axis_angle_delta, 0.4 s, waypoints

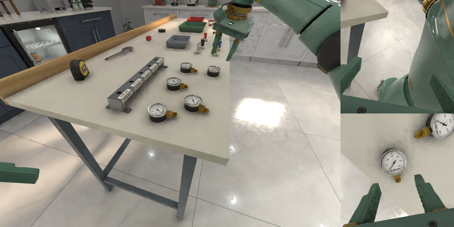R 670 -457 80, 20 -1 -98, 91 37 18, 54. L 386 111 78, -30 -84 -46, -95 21 23, 110. Camera 277 -38 252, 67 -34 -66, -45 -89 0

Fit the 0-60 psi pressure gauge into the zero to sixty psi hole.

right position: 1.5 -1.4 -4.0; rotation: 0.26 0.97 0.01 11.9
left position: 0.0 0.0 0.0; rotation: -0.55 0.69 -0.47 0.1
